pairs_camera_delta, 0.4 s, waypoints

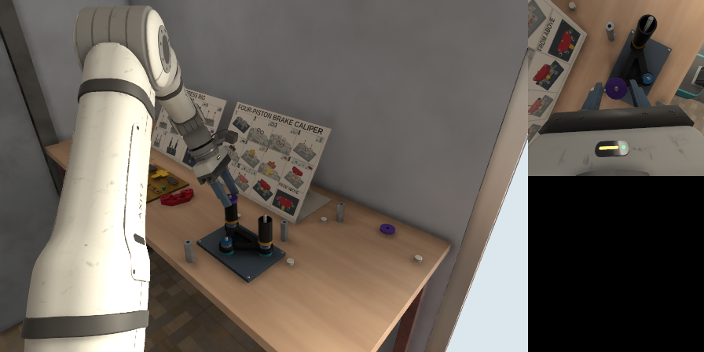R -87 52 860, 42 84 33, -24 46 -86, 49. Base. Camera 571, -1 -88 -47

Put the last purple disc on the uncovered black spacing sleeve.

position x=+7 y=-12 z=-8 rotation rx=+0.0 ry=-0.2 rz=-0.1 | base forward=+0 left=+0 turn_left=+0.0
